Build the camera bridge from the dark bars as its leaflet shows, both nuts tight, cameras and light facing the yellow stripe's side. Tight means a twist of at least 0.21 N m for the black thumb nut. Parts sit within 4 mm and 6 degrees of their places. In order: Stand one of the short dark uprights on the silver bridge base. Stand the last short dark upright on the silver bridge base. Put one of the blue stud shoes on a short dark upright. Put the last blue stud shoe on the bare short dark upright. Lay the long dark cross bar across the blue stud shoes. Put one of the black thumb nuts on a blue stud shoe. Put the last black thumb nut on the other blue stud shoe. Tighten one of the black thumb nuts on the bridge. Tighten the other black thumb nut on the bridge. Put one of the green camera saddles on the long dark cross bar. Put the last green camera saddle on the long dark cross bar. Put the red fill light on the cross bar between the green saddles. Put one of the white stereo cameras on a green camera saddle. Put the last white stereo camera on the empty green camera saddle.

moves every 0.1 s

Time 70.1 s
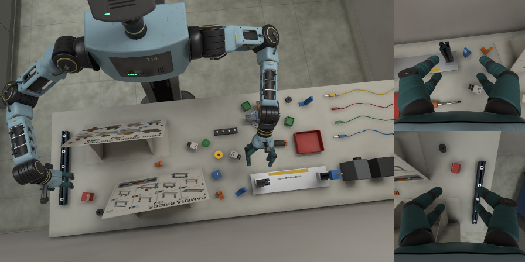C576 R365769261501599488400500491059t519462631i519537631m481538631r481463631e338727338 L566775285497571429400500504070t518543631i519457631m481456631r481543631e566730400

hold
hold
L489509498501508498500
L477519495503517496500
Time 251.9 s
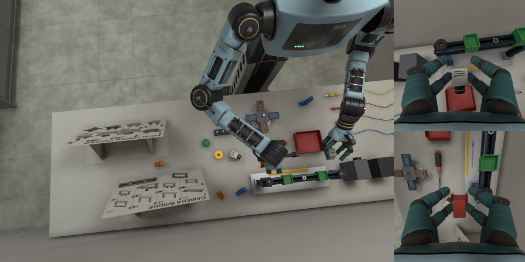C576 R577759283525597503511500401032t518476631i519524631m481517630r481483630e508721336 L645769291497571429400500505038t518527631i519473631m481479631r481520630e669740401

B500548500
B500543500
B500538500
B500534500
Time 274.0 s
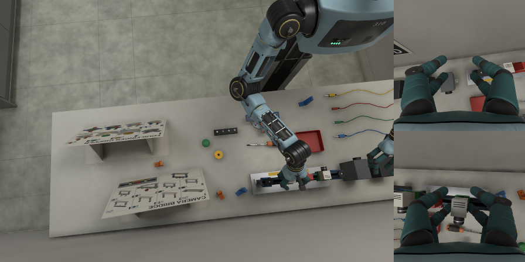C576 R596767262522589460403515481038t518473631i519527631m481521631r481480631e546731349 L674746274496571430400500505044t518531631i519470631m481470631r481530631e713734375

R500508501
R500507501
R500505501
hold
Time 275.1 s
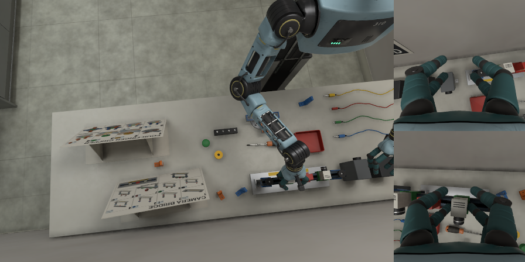C576 R596769262522589460403515481040t519472631i519528631m481523631r481478631e546732350 L674746274496571430400500505044t518531631i519470631m481470631r481530631e713734375

Rt500497500i500504500
Rt500499500m500503500r500497500
Rm500506500r500494500
hold
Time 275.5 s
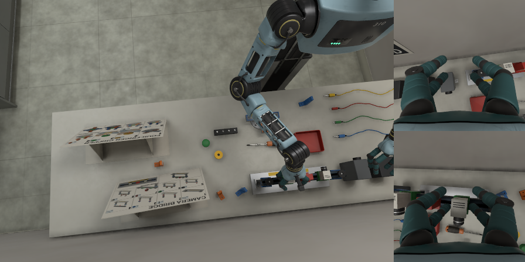C576 R596769262522589460403515481045t519470631i519531631m481528632r481473631e546732350 L674746274496571430400500505044t518531631i519470631m481470631r481530631e713734375

Ri500499500
hold
R500497502
R499492503r500499500
R498485504
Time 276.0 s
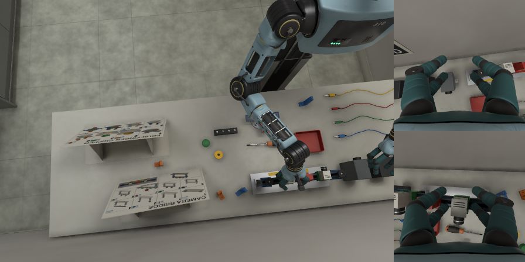C576 R596768262522589460403515481044t519470631i519530631m481530631r481470631e546732350 L674747274496571430400500505044t518531631i519470631m481470631r481530631e713734375

R497478506
R496472508e492495497
R496469512e490495498
R493468522
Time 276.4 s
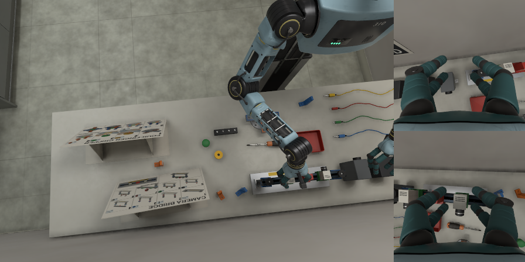C576 R595761264522589459403515481044t519470631i519530631m481531631r481470631e543731350 L674746274496571430400500505044t518531631i519470631m481470631r481530631e713734375

R491471535500500500500
R488474546
R487477553
R487479552
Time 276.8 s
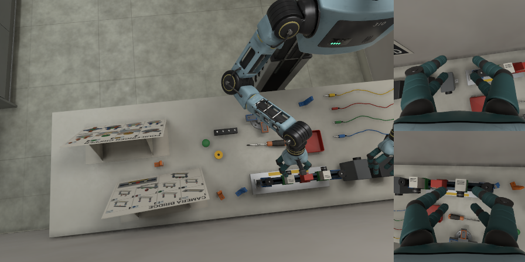C576 R592752276522588459403515481044t519470631i519530631m481531631r481470631e537731357 L674746274496571430400500505044t518531631i519470631m481470631r481530631e713734375

R489482546
R492487534
R496493520
hold
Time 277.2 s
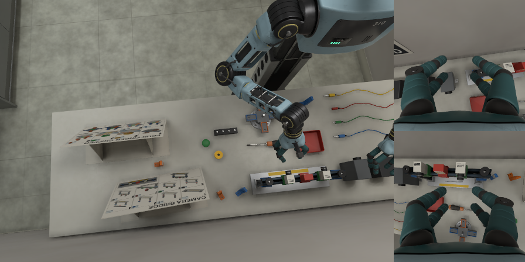C576 R589747288522588459403515481044t519470631i519530631m481531631r481470631e532731364 L674746274496571430400500505044t518531631i519470631m481470631r481530631e713734375

R500499504
hold
hold
hold
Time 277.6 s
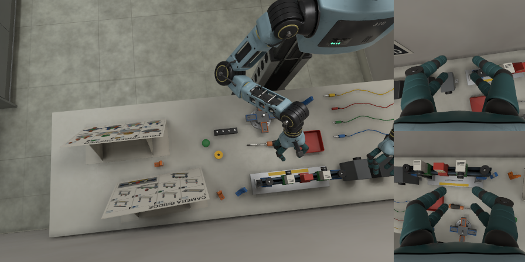C576 R589747289522589459403515481044t519470631i519530631m481531631r481470631e532731364 L674747274496571430400500505044t518531631i519470631m481470631r481530631e713734375

hold
hold
hold
hold
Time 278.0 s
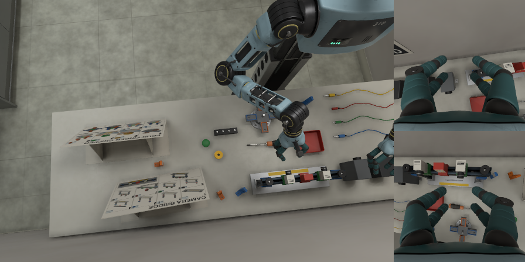C576 R589747289522589459403515481044t519470631i519530631m481531631r481470631e532731364 L674746274496571430400500505044t518531631i519470631m481470631r481530631e713734375

hold
hold
hold
hold
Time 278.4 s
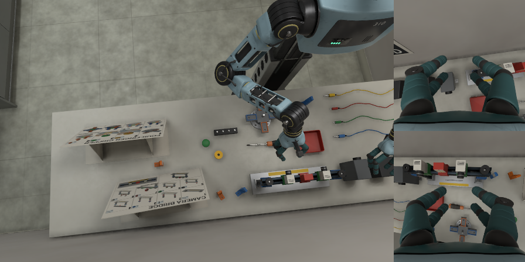C576 R589747289522589459403515481044t519470631i519530631m481531631r481470631e532731364 L674747274496571430400500505044t518531631i519470631m481470631r481530631e713734375

done
